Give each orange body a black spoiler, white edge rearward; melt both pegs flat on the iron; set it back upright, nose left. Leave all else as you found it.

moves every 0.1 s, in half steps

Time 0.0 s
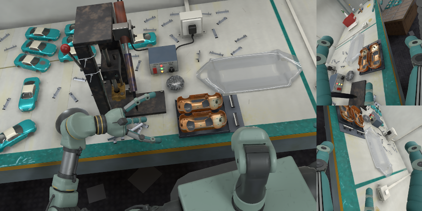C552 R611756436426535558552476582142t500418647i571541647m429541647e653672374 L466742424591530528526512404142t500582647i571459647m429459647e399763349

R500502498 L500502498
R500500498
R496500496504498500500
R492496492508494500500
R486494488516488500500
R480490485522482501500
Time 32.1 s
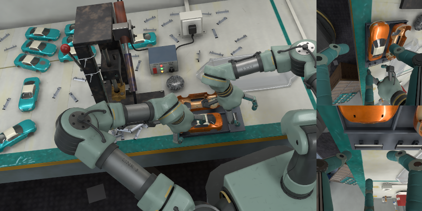C552 R545783453542591502540479589078t500453646i540523646m459523646e588715450 L494763430520591538443479579088t500552647i545474646m455474646e429681373

R504522496
R504528496
R504532496500500498500
R502530498
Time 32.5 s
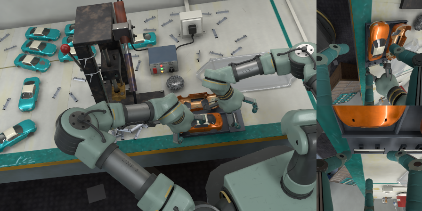C552 R545787453542591502540479589078t500453646i540523646m459523646e589717450 L494763430520591538443479579088t500552647i545474646m455474646e429681373

R500524498
R500516500
hold
Rt500504500i496498500m504498500
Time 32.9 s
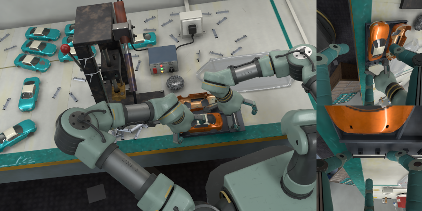C552 R545790453543590502540479589078t500453646i540523646m459523646e588719449 L494763430520591538443479579088t500552647i545474646m455474646e429681373

R502502498t500508500i494496500m506497500
Rt500504500i495497500
Rt500502500i498499500m502499500
Rt500499500i501500500m504498500
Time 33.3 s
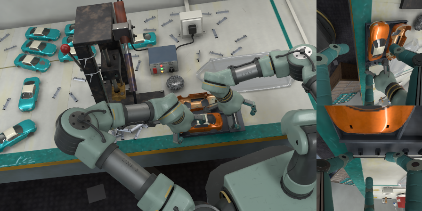C552 R545790453543590502540479589068t500458647i537522647m464521646e588719449 L494763430520591538443479579088t500552647i545474646m455474646e429681373

Rm504498500
hold
Rt500504499i496497499
Rt500507499i492495499m505497499
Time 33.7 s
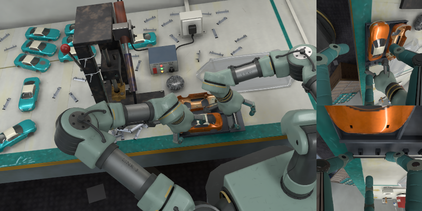C552 R545790453543590502540479589065t500458646i536522646m468519646e588719449 L494763430520591538443479579088t500552647i545474646m455474646e429681373

hold
Rt500506499i493495499
Ri494494499
hold
Ri495493499
hold
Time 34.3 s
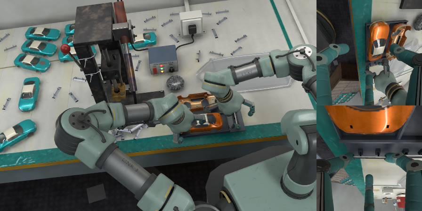C552 R545790453543590502540479589060t500459646i535522646m472516645e588719449 L494763430520591538443479579088t500552647i545474646m455474646e429681373

R500498498
R500494498
R502484498502506504500e506498502
R502472498505512508500e520494503
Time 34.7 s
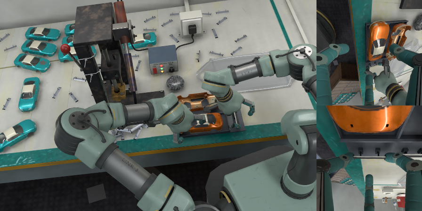C552 R545789453543590502540479589060t500459646i535522647m472516645e588719449 L494763430520591538443479579088t500552647i545474646m455474646e429681373

R504458500509530517500e544498505
R502446500516550529500e562500506
R498446500520572535500
R492456497522588536500
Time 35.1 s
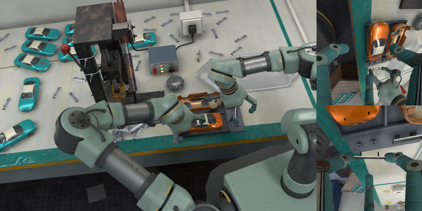C552 R545781453530595501563480575060t500459646i535522647m472516645e597719450 L494763430520591538443479579088t500552647i545474646m455474646e429681373

R482466497520600531500
R474478496516606525500
R468488496513610521500e510534497
R466494498511612521500e506528496
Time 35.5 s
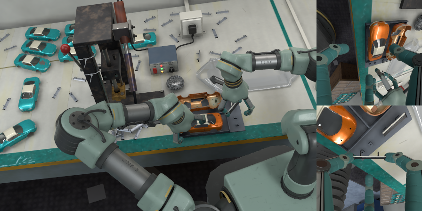C552 R541776453514599498596487526060t500459646i535522647m472516645e602724450 L494763430520591538443480579088t500552647i545474646m455474646e429681373

R466496498511612519500i495492499
R466496498507612518500e502526496
R468496496501610520500
R468496498490608523500
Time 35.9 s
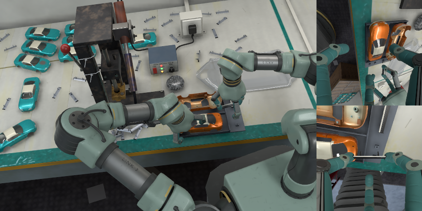C552 R534776453501600497593498464061t500459646i535521647m472516645e603729449 L494763430520591538443480579088t500552647i545474646m455474646e429681373

R472496498482608525500
R474498498474606528500e521564485
R476498498472606530500e525572480
R476498496470606530500
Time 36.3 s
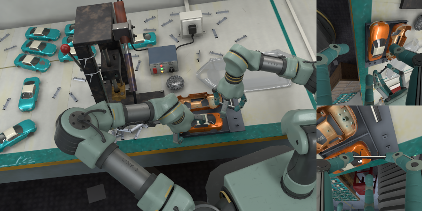C552 R529775452482598490556502417061t500459646i535521647m472516645e606739447 L494763430520591537443480579088t500552647i545474646m455474646e429681373

R476498496470606530500e522582469
R476500496470606530500e522578467
R478504497472598528500e524568470
R480510497474588524500e520560471
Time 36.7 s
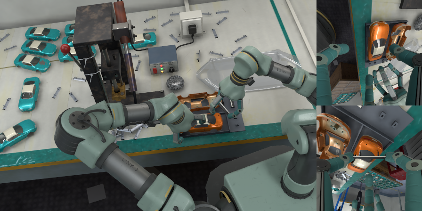C552 R525774452460591492500491400061t500459646i535521647m472516645e609752442 L494763430520591538443479579088t500552647i545474646m455474646e429681373

R486518497477572518500e518546475
R490528495479554511500e511536479
R494532498484536505500e507526484
R496530498490522501500
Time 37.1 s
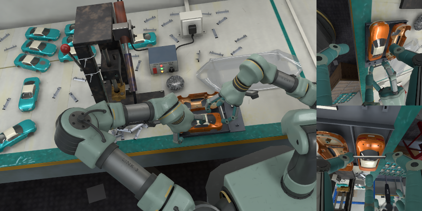C552 R522778452450587497467478408061t500459646i535521647m472516645e612759438 L494763430520591538443479579088t500552647i545474646m455474646e429681373

R498522498494512500500
hold
hold
hold
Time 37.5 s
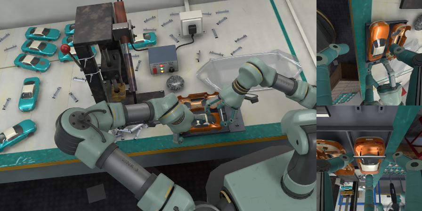C552 R522780452450587497462475411061t500459646i535521647m472516645e612761437 L494763430520591538443479579088t500552647i545474646m455474646e429681373

hold
R496500498
R494500498
R492504497
R496510498
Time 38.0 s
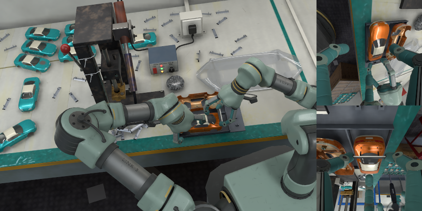C552 R521780452450587497462475411061t500459646i535521647m472516645e611761437 L494763430520591538443479579088t500552647i545474646m455474646e429681373

R498514498
R500514498
R500512500
hold
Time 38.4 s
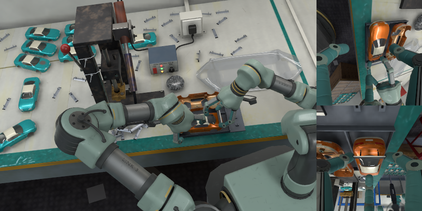C552 R521782452450587497462475411061t500459646i535521647m472516645e611762437 L494763430520591538443479579088t500552647i545474646m455474646e429681373

R500508500
R500508498
hold
hold
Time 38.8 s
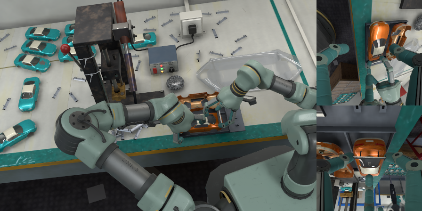C552 R521783452450587497462475411060t500459646i535522647m472516645e611762437 L494763430520591538443479579088t500552647i545474646m455474646e429681373

hold
R502500498
R502498498
R502492498
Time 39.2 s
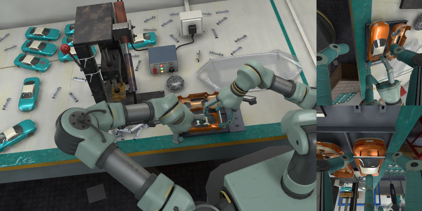C552 R521783452450587497462475411060t500459646i535521647m472516645e611762437 L494763430520591538443479579088t500552647i545474646m455474646e429681373

R504488498
R504486498
R506488498
R506492498
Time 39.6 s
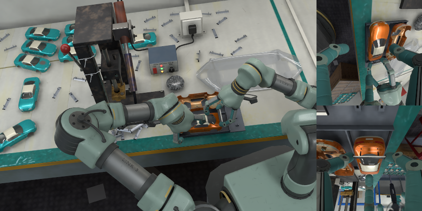C552 R521781452450587497462475411060t500459646i535521647m472516645e611761437 L494763430520591538443479579088t500552647i545474646m455474646e429681373

R506496498500500502500
hold
hold
hold
R498500498500498500500
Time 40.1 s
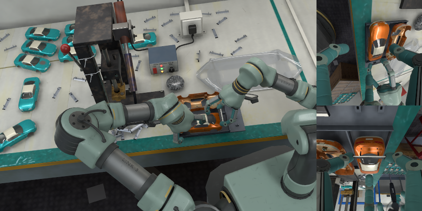C552 R522780452450586497462475411060t500459646i535521647m472516645e612761437 L494763430520591538443479579088t500552647i545474646m455474646e429681373

R496500498500496500500
R494504498
R496510498
R498514498
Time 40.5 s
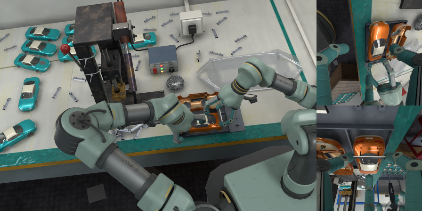C552 R521781452450586496464475410060t500459646i535521647m472516645e611761437 L494763430520591538443479579088t500552647i545474646m455474646e429681373

R500514498
R500510498
R500508498
R500508498
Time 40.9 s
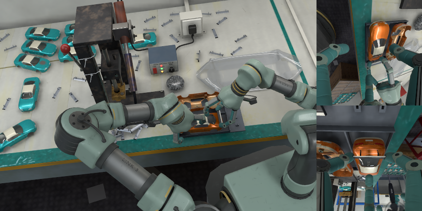C552 R521782452450586496464475410060t500459646i535521647m472516645e611762437 L494763430520591538443479579088t500552647i545474646m455474646e429681373

R500508498
hold
hold
hold
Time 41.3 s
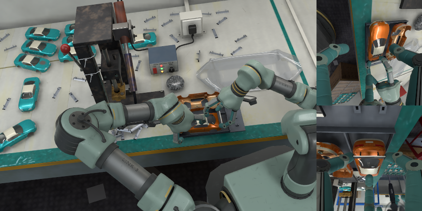C552 R521783452450586496464475410061t500459646i535521647m472516645e611762436 L494763430520591538443479579088t500552647i545474646m455474646e429681373

hold
Rt500503500i498496499
Rt500501500i499500500
Rt500499500i501501500m499501500
Rt500497500i502501500m497502500
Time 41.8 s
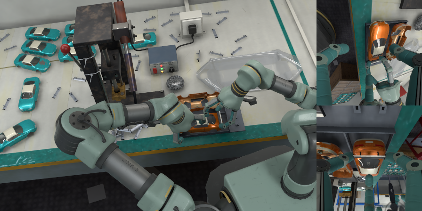C552 R521783452450586496464475410063t500457646i536522647m472516645e611762436 L494763430520591538443479579088t500552647i545474646m455474646e429681373

Rt500496500i504501500m496502500
Rt500495500i505502500m491505501
Rt500497500i503501500m491505501
Rt500499500
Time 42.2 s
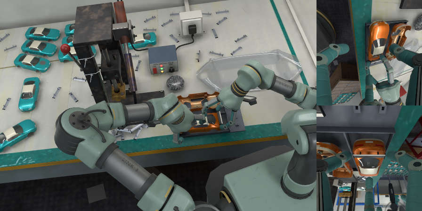C552 R521783452450586496464475410075t500453646i540524647m463521646e611762436 L494763430520591538443479579088t500552647i545474646m455474646e429681373

Rm496502500
hold
hold
Rm499501500
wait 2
R502500500
R502496500
R502488500
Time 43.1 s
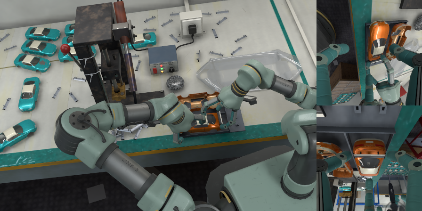C552 R521783452450586496464475410077t500453646i540524647m460523646e611762436 L494763430520591538443479579088t500552647i545474646m455474646e429681373

R504480498
R504480498t500508500i493495500m507496500
R506486498t500512500i490494500m510494500
R506496498t500512500i490494500m510494500
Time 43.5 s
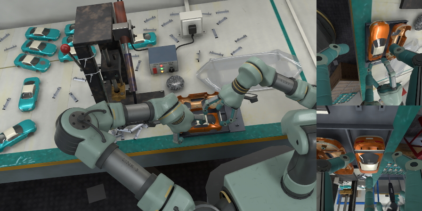C552 R522780452450586496464475410061t500462647i534519647m467519647e612761438 L494763430520591538443479579088t500552647i545474646m455474646e429681373

R508500499500502500500t500512500i489494500m510494500
R508504499t500502500i497498499m502499500
R508504501t500505499i493496498m507496499
R508504501t500504500i496498500m504498500
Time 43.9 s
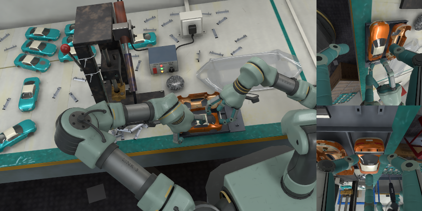C552 R523780452450586496463475411044t500469646i526515646m474515646e613761437 L494763430520591538443479579088t500552647i545474646m455474646e429681373

R506504500500502498500t500504499i496498499m504498499
R506502498t500502501i499500501m501499501
Rt500502499i498499499m503498499
R502502498500500500500t500504499i495497498m506496498
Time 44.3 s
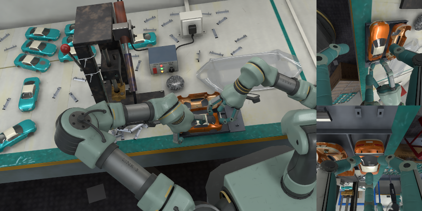C552 R523780452451587497462475411037t500473646i523514646m477513646e613761437 L494763430520591538443479579088t500552647i545474646m455474646e429681373

Rt500502500i498499500m502499500
Rt500503499i496497499m504498499
Rt500498501i503501502m497502502
Rm497502501
R500504498
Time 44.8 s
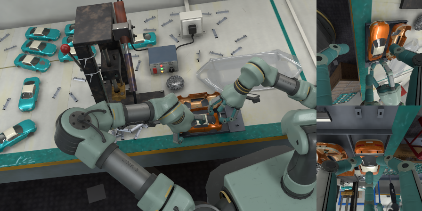C552 R523781452450587497462475411035t500474646i522512646m478513646e613761437 L494763430520591538443479579088t500552647i545474646m455474646e429681373

R500506498
R500508498
R500508498
hold
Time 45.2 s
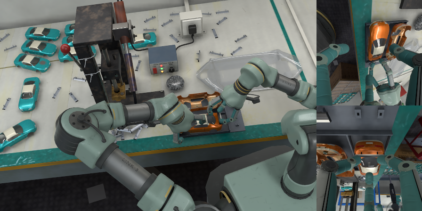C552 R523781452450587497462475411038t500473646i523513647m477514647e613761437 L494763430520591538443479579088t500552647i545474646m455474646e429681373

hold
hold
R500506498t500499500
R500508498
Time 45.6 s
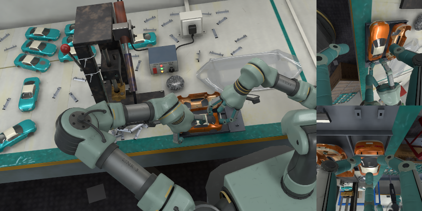C552 R523781452450587497462475411037t500473646i523513647m477514647e613761437 L494763430520591538443479579088t500552647i545474646m455474646e429681373

R500512498i501500500
R500516498
R500518498t500499501i502500500
R500520498
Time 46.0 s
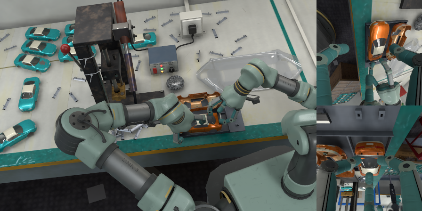C552 R523782452450587497462476411037t500474646i522514646m477514647e613762437 L494763430520591538443479579088t500552647i545474646m455474646e429681373

R500522496i503500501
R498524496i504499501
Rt500496502i504498502
Ri505498502
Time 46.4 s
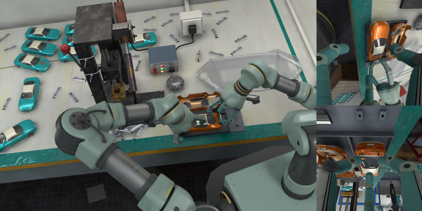C552 R523782452450587498462476410036t500475646i521515645m477514647e614762437 L494763430519591538443479579088t500552647i545474646m455474646e429681373

Rt500495502i505497502
hold
Rt500494502i506497502
Ri506496503
